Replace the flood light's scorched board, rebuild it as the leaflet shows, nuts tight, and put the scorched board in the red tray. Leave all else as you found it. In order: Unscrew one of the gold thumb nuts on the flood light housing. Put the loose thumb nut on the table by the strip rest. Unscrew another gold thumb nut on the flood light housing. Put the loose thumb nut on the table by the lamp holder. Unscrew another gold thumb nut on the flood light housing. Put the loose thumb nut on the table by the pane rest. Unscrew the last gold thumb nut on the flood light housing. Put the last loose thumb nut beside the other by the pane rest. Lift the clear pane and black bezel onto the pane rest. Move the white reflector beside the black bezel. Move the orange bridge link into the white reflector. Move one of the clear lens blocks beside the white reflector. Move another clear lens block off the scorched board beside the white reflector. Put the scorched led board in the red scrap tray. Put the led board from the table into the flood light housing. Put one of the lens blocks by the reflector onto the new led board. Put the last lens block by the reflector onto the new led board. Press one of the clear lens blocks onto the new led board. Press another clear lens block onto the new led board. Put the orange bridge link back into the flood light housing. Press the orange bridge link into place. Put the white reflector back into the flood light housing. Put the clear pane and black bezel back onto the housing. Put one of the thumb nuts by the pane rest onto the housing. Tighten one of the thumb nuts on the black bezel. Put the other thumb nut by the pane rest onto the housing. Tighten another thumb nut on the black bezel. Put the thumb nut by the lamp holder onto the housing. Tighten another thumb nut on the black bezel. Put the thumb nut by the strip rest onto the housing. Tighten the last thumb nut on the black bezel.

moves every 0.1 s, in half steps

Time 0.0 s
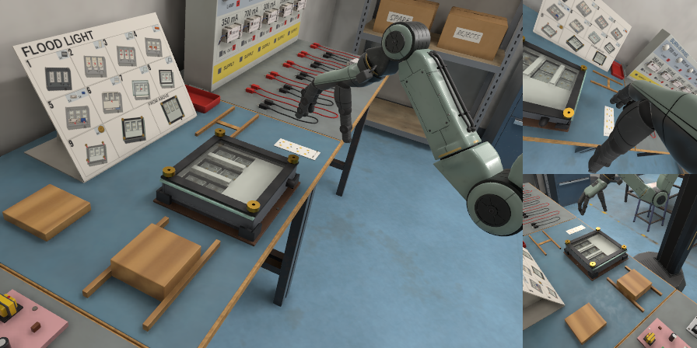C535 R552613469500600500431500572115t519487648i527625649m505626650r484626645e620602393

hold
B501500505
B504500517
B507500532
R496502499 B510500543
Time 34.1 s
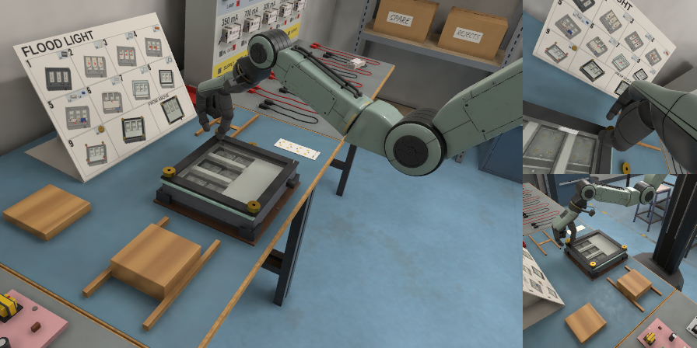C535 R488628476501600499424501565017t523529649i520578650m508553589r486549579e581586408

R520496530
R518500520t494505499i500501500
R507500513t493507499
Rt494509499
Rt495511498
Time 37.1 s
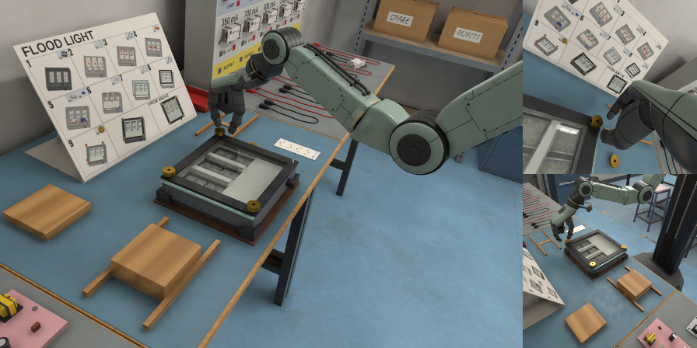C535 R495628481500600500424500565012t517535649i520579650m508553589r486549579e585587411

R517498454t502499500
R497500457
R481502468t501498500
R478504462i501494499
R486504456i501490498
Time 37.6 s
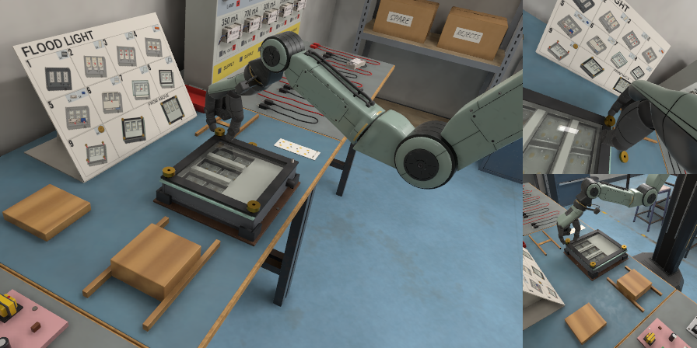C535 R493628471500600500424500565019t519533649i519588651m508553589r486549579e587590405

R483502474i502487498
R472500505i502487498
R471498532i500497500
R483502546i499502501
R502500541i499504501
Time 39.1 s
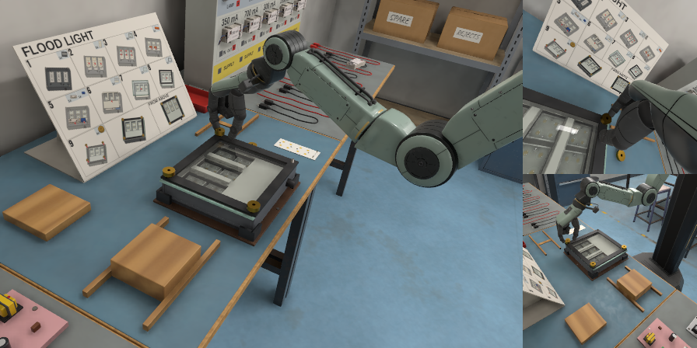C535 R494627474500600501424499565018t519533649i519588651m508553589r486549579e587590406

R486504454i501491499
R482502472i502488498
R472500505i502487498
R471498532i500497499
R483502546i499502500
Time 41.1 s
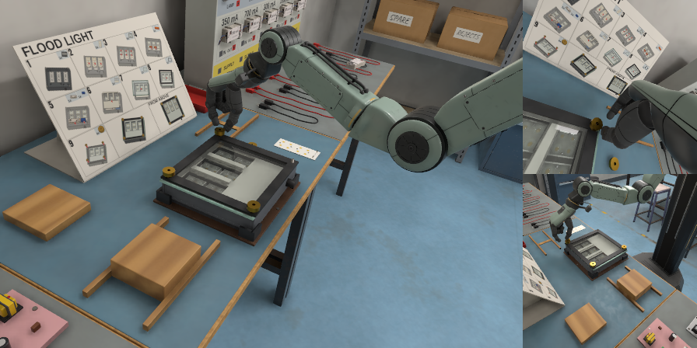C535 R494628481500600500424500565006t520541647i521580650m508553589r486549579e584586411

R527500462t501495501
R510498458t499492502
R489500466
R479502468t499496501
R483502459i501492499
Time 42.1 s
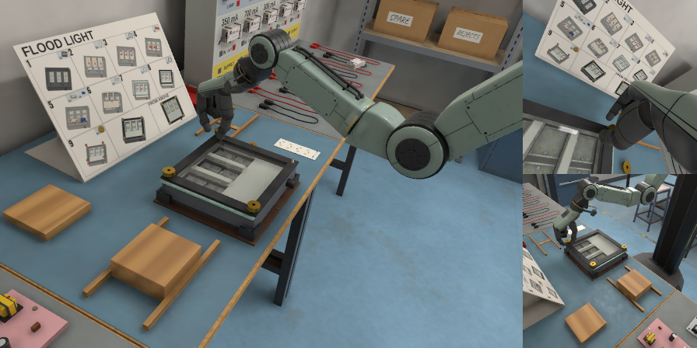C535 R488628475501600500424501565013t520532649i521576650m508553589r486549579e582587407

R511500534
R523498531
R519500541t494506499
R514500538t494508498
R521500511t496510498
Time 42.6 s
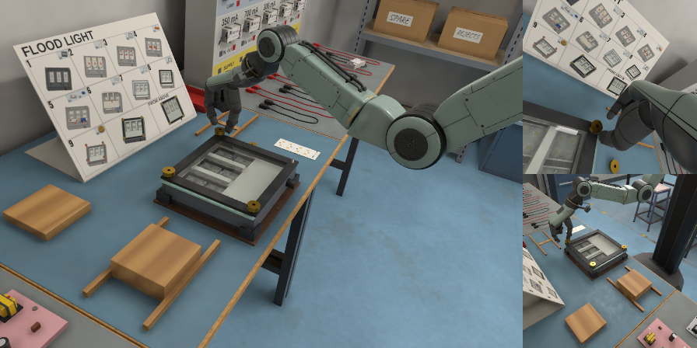C535 R492628483500600500424500565014t518533649i520579650m508553589r486549579e583585412

R532500479t499504499
R526498458t501499500
R509498456
R489502466
R477504467
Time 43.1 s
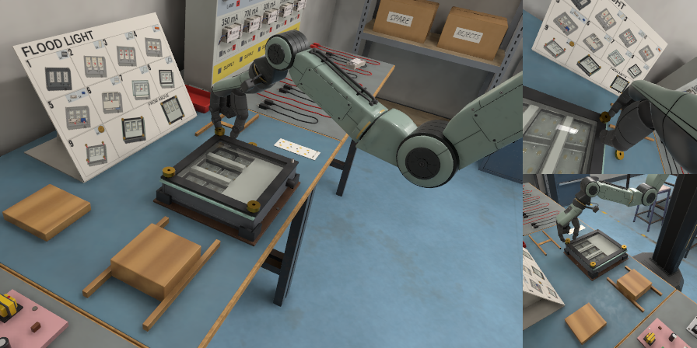C535 R495627475500600501424499565018t519533648i519587651m508553589r486549579e587590406

R481502458i501492498
R485502460i502489498
R478502487i502486498
R470500520i501490498
R476500542i499500500
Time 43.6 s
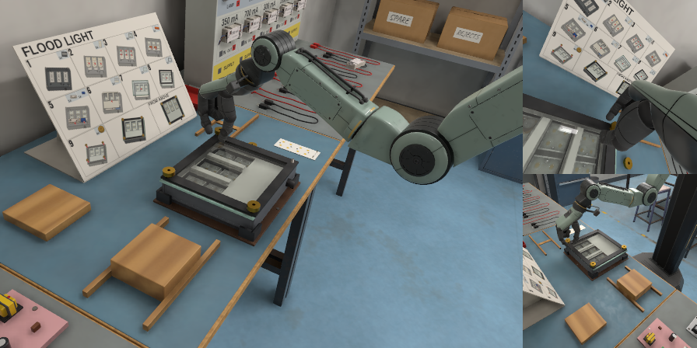C535 R489627471500600500424500565012t519533648i521575649m508553589r486549579e583588406

R491500546i499504501
R511498534
R521498532
R516500539t495506499
R514500538t495509499
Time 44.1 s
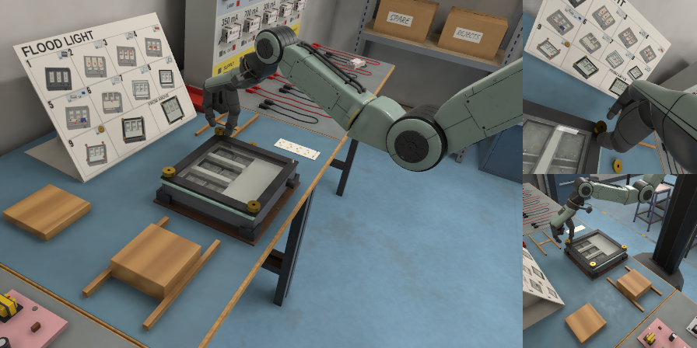C535 R491627480501600500424501565021t521525649i520579650m508553589r486549579e582585411

R524500512t497511499
R530500488t499505499
R519498485t501499500
hold
R500502500
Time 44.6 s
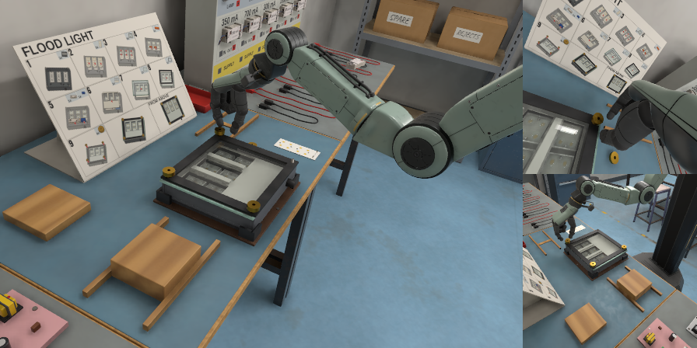C535 R496627480500600500424500565013t519534648i520579650m508553589r486549579e586588410

hold
hold
hold
hold
R500500500
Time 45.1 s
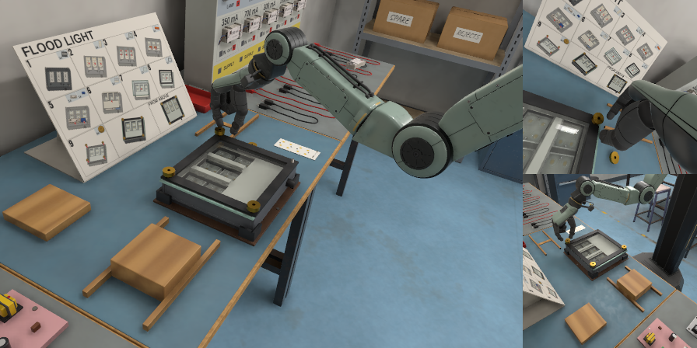C535 R496627480500600500424500565013t519533649i520579650m508553589r486549579e586588410

hold
hold
R505500480
R506500461
R494500460
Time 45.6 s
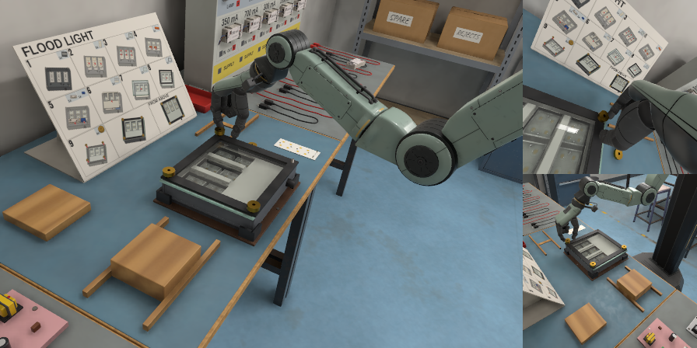C535 R496627476500600501424500565016t519533649i520583651m508553589r486549579e587590407

R479500468
R480502462i501493499
R487502458i501489498
R483502482i501488498
R471500514i501492498
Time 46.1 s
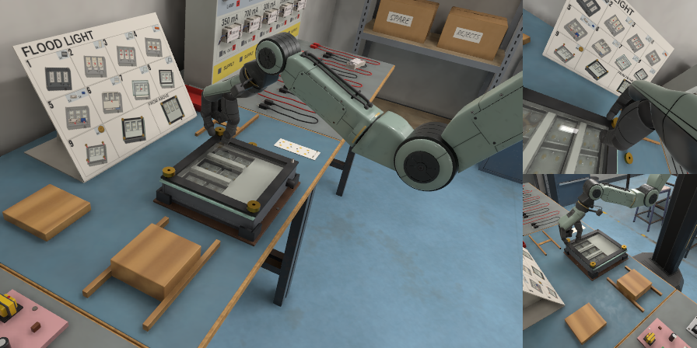C535 R491627468500600500424500565013t519533649i520578650m508553589r486549579e585590404

R472498536i500501500
R485500545
R504500538i499504501
R521498532t499501500
R520500536
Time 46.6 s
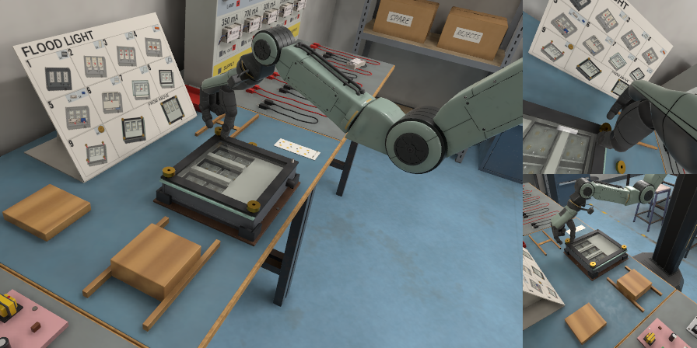C535 R490627478501600500424501565021t521526650i520579650m508553589r486549579e582586410

R513500540t495508498
R517500518t498510498
R529500486t500506499
R529500461t501500500
R517498454
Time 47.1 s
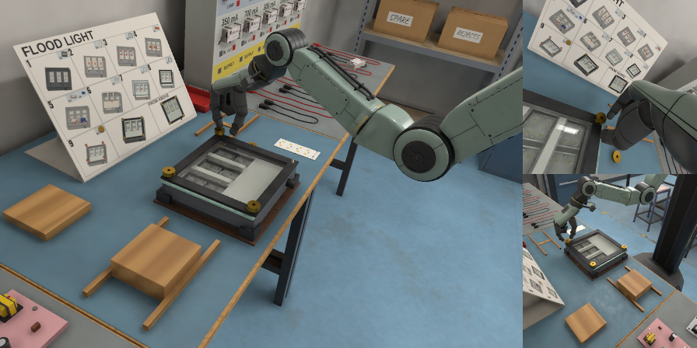C535 R496627477500600500424500565013t518534648i520580650m508553589r486549579e586589409

R494500462t501498501
R479504468
R482506463i501492499
R490504461i502490499
R483502482i502489499
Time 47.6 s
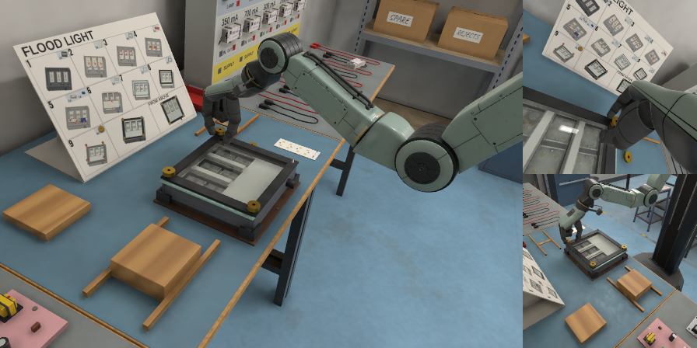C535 R492628468500600500424500565014t519533649i521580650m508553589r486549579e586591404

R474500513i501492499
R489500536i499500500
R515502540i499503500
R519500524i499504500
R508498508
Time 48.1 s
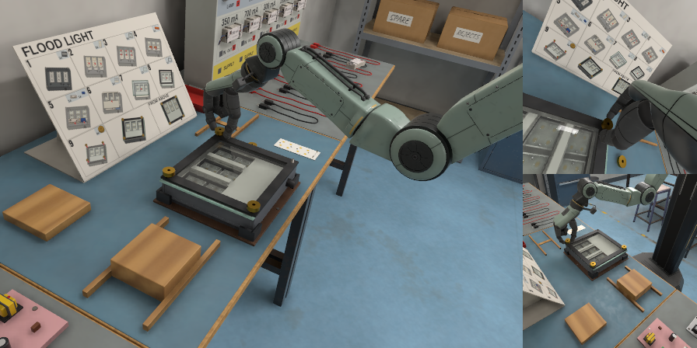C535 R492628476500600500424500565013t519533649i520579650m508553589r486549579e584588408

hold
R498500499
R500502500t500503499i500499500
R502500499t500507499i500496500
Rt500506500
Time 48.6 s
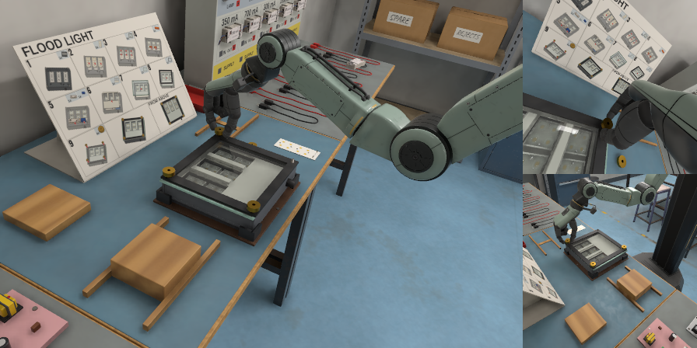C535 R492627476500600500424500565010t519536649i520578650m508553589r486549579e584588408

Rt500499500i500499500
Rt501504498i501494498m500500499r500500499
Rt502510497i502489497m500499496r500500496
Rt502515496i502486496
Rm500500496r500500496
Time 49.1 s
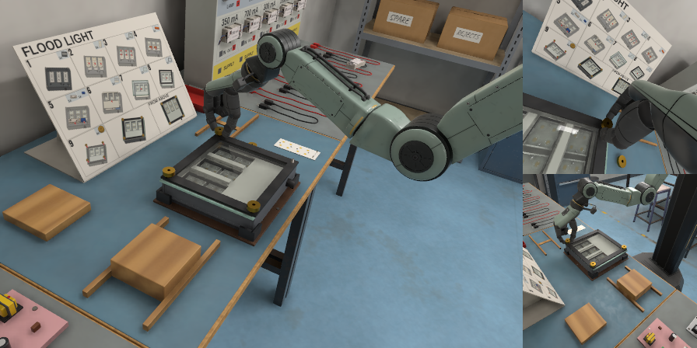C535 R492628476500600500424500565008t520537648i521576650m508552586r486549576e584588408

Rt501514496m500500496r500500497
Rm500500496r500500497
Rm500500496r500501497
Rm500500496r500501497
hold
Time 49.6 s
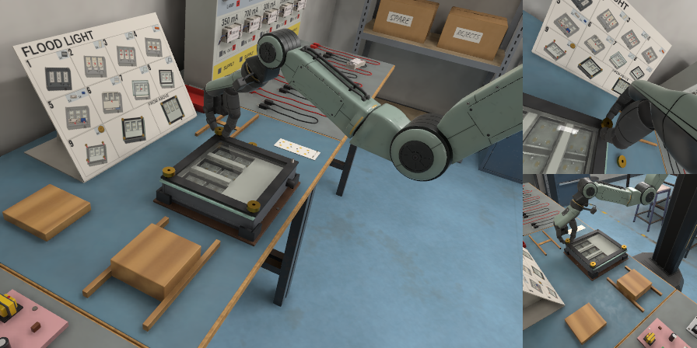C535 R492628476500600500424500565008t520538648i521577650m508552580r486550571e584588408

R499498498i502486496m500500497r500501497
R499494498
R500490500m500501498r500501498
R498486501
R500480500
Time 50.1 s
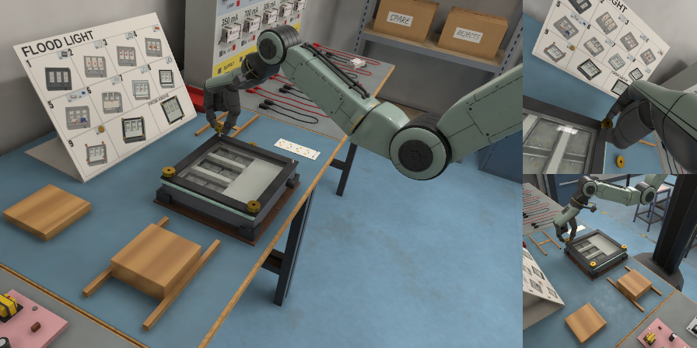C535 R492625475500600500424500565008t520538648i521577650m509553576r486551568e584588408

R500476500
R500480500
R500490500
hold
R501498502
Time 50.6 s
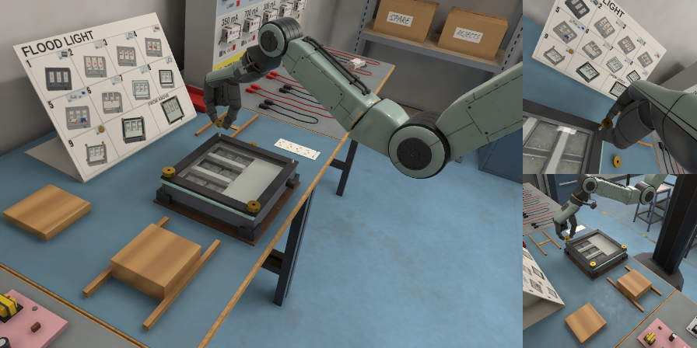C535 R492622475500600500424500565008t520538648i521577650m509553576r486551568e583587409

hold
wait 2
R498500501
hold
R499500498
R499500498
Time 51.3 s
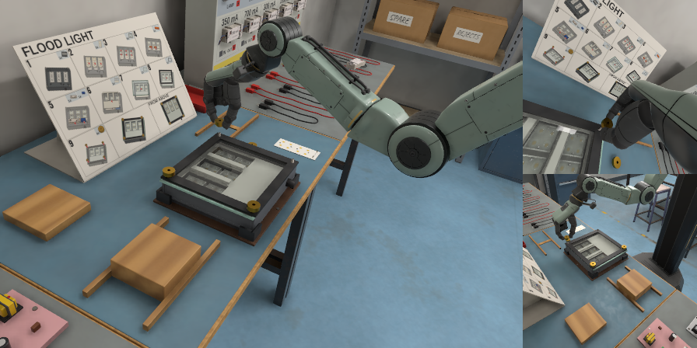C535 R492622476500600500424500565008t520538648i521577650m509553576r486551568e583587409

hold
R495500497
R472500489
R447500481
R424500472
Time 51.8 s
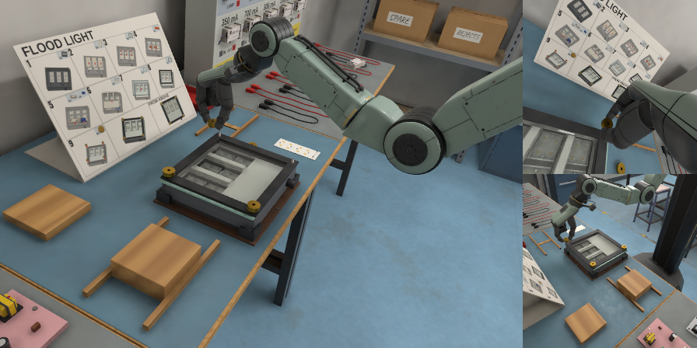C535 R486622473500600500424500565008t520538648i521577650m509553576r486551568e579585409

R410502466
R405508463
R412518465
R436548477
R462576487
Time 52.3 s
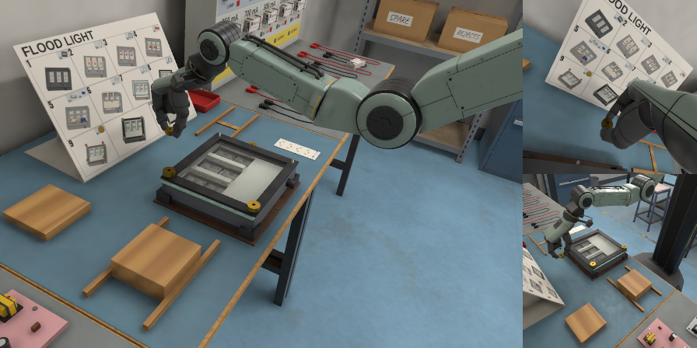C535 R463628465501600500424501565008t520538648i521577650m509553576r486551568e564573408

R484584494
R497572497
R502552499
R502534499
R502516501
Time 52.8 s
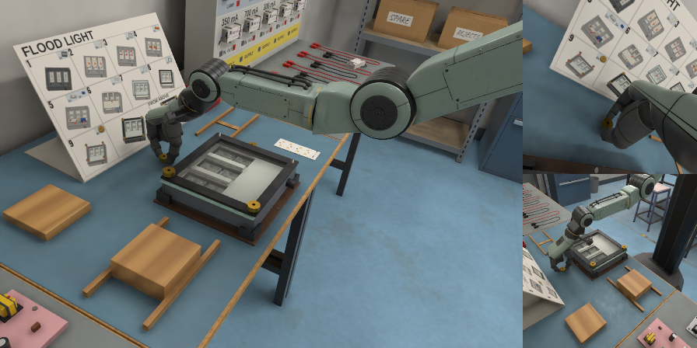C535 R461645464501600500424501565008t520538648i521577650m509553576r486551568e561570409

hold
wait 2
R501500502
hold
Rt500507498i501493498
Rt500501500i500500501
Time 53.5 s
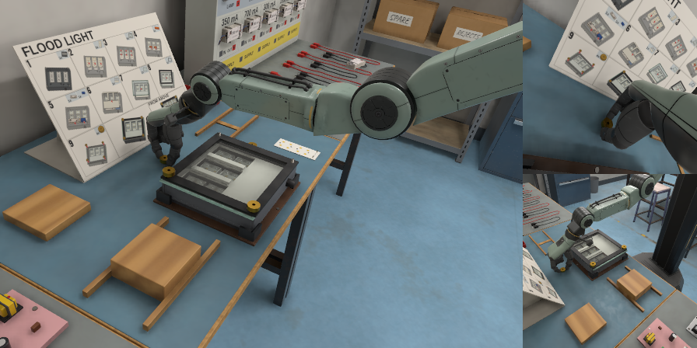C535 R461645464500600500424500565008t520537648i521577650m509553576r486551568e561571409

Rt500499500i500501500
hold
Rt500499500i500501499
hold
Rt500499500i499501500
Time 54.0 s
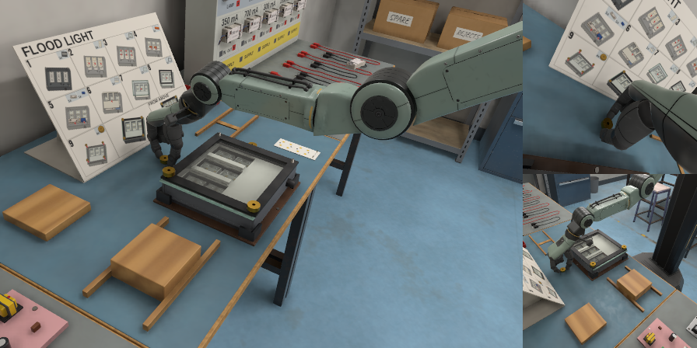C535 R461645464500600500424500565012t519535648i521579649m509553576r486551568e561571409

R499500498
R499484498i500501500
R500458500
R500430500t500498500m500499504r500499503
R501410498m500500507r500499506
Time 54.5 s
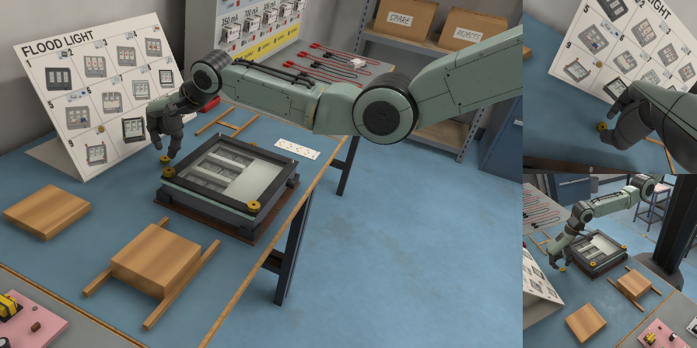C535 R461637464500600500424500565013t519534648i520580649m509553577r486551568e563573408

R503408481t500498500m500499508r500499506
R510424452m500500503r500499507
R518450425m499500503r500499506
R521476408m499500503r500499504
R525494405
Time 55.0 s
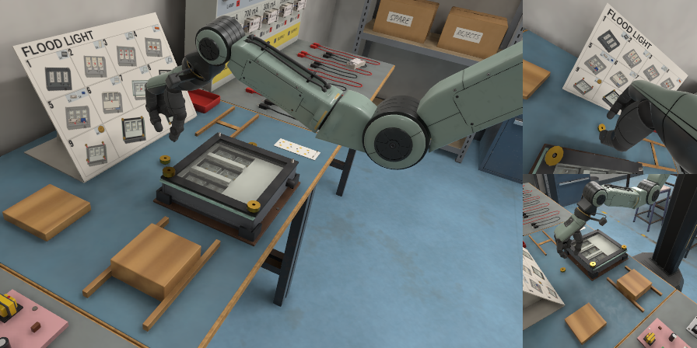C535 R464619449499600501424499565015t519532648i520580649m508552586r486549579e568580400

R524502403m500500503r500500501
R522502411m500500503
R517502429m500501502
R509502456t500499500
R504502482m500501501
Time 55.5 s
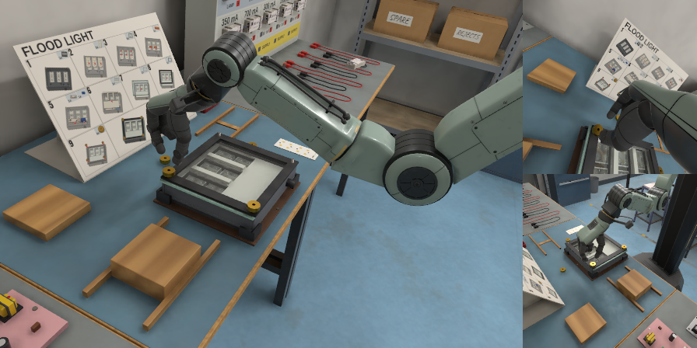C535 R469619429500600501424499565015t519532648i520580650m508552589r486549580e574588389

R501500496
hold
R499500498
R499510498t501501500
R500528500t501506499i500495499m500500499r500500499
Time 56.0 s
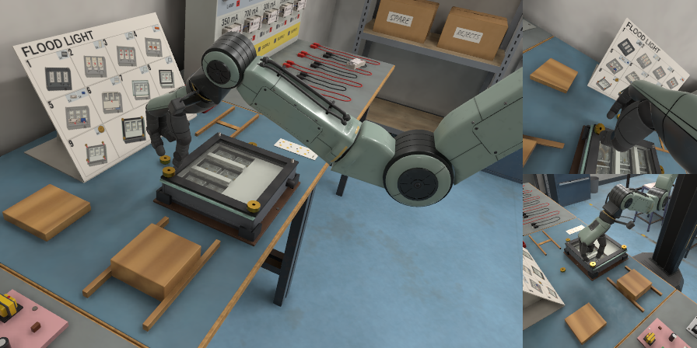C535 R469620428500600500424500565016t519532648i520580650m508553590r486549580e574588389

R500540500t500500501i499501500m500499500r500499500
R500540500t500502500i500499500m500499500r500499500
R510526499t501512497i502489497m500500498r500500498
R527512499t500500499i500502501m500501500r500501500
R525502493t499495501i499502501
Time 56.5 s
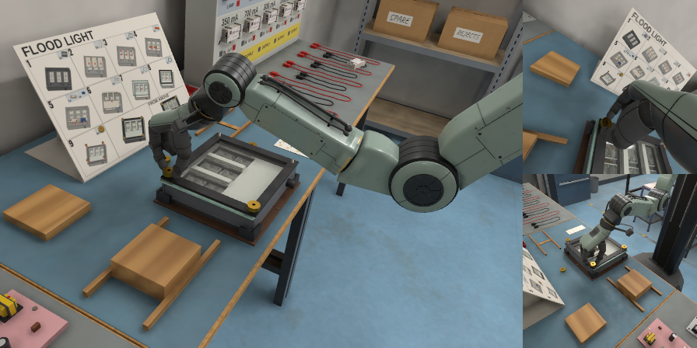C535 R471628428500600500424500565008t520539647i521581650m508552588r486548578e578590388

R506504484t499492502
R489502472t500497501i500494499r500500501
R487502458i501491499
R485502465i501489499
R474502494i501487498
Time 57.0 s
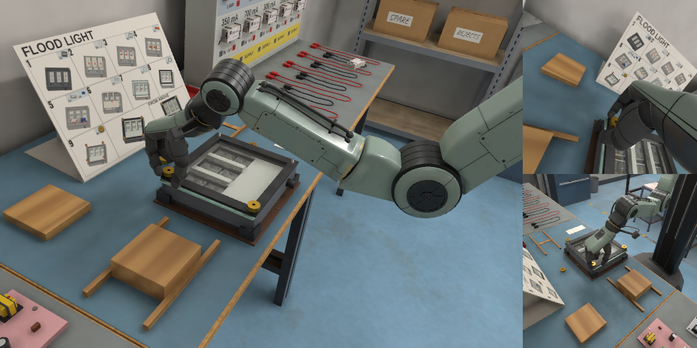C535 R470628422500600500424500565016t519532649i520581651m508553589r486549580e577590386

R469498523i501494499
R478498541i500501500
R497500544i499504500
R515498535
R521498532i500502500
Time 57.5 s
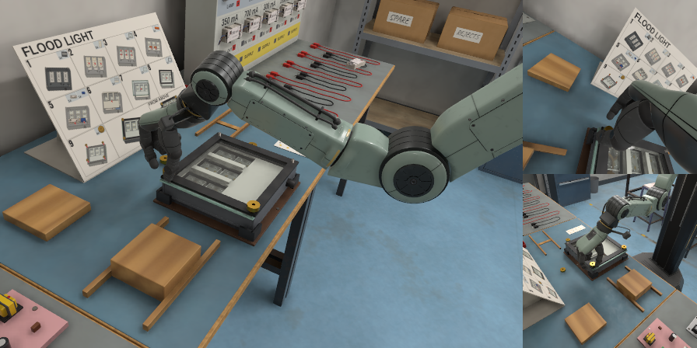C535 R465628429500600500424501565017t524529649i520578650m508553589r486549580e573587390

R515500542t494505499
R515500535t493508498
R527500507t495512498
R531500475t498508499
R524498457t501501500
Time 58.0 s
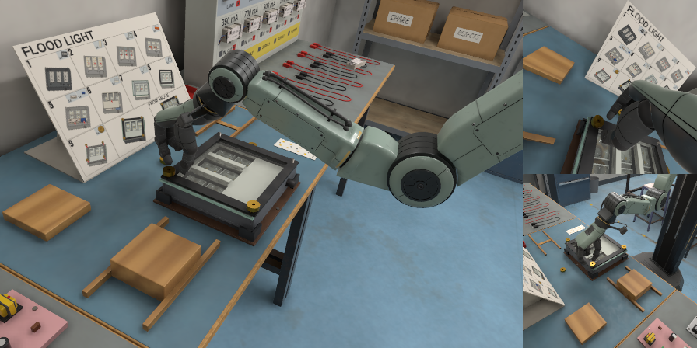C535 R473628433500600500424500565012t517535648i521579650m508553589r486549580e578590390

R505498455t502498500
R485502467
R478502464t501498501
R484502457i501491499
R485502467i501489499
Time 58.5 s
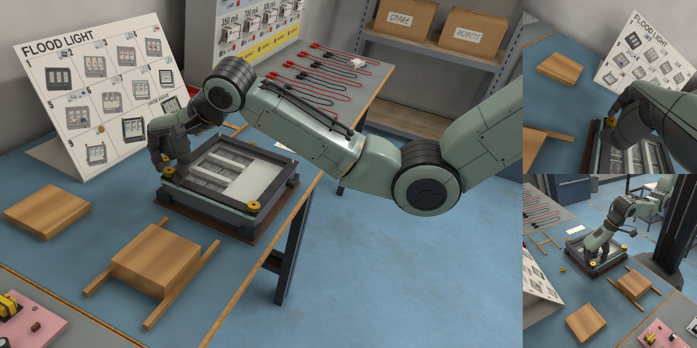C535 R470628423500600500424500565018t519533649i520587651m508553589r486549580e578590386

R476500496500498500500i501488499
R469498525i500496500
R477502545i500502500
R495500545
R515498533i500503500
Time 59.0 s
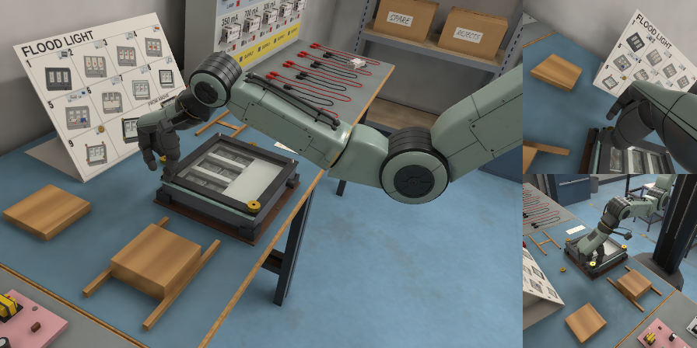C535 R465628429500600500423500564017t523529650i521578650m508553589r486549580e572587389

R521498532
R515498542t494505498
R517500533t494509498
R527500507t496512497
R531500477
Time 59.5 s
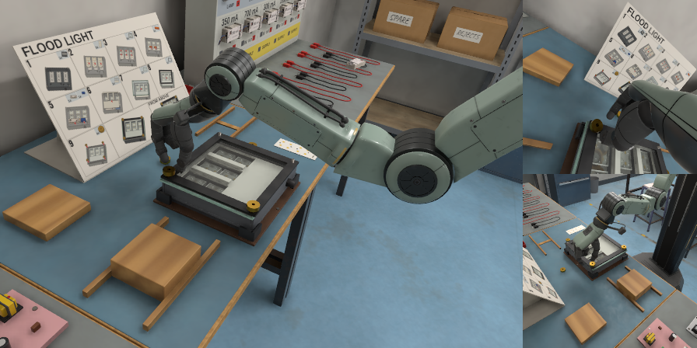C535 R471628435500600500424500565013t518534648i521579650m508553589r486549580e577589391

R522498457t501500500
R505500455t502498501
R487502466t502497501
R478502464i501495499
R484502457i501492499
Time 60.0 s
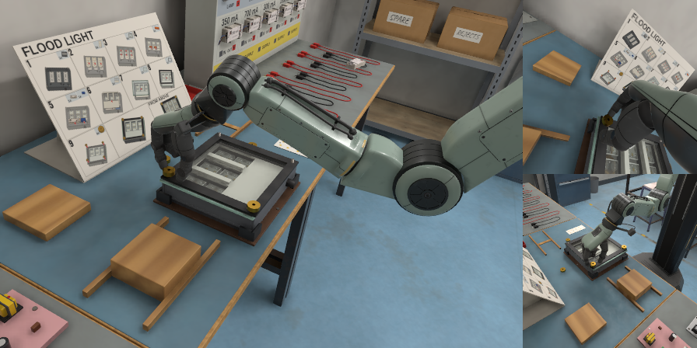C535 R471628426500600500424499565018t519533648i519587651m508553589r486549580e578591387

R485502467i501489498
R474500496i501489498
R469498525i500497499
R479502545i500502500
R495502545i500503501
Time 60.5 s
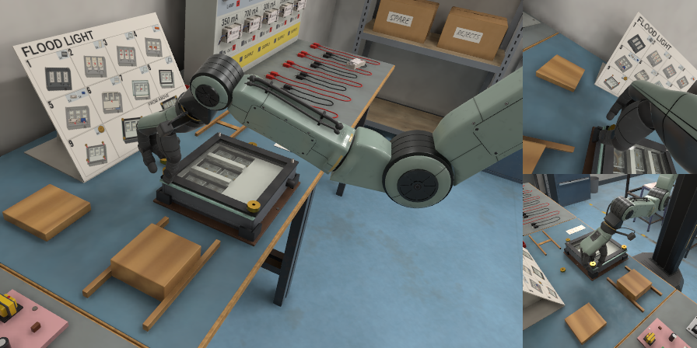C535 R465628427500600500423500564014t520532648i521577649m508553589r486549580e573587388

R515498533
R521498524t496504500
Rt494505499
Rt493508499
R499500504t494509498
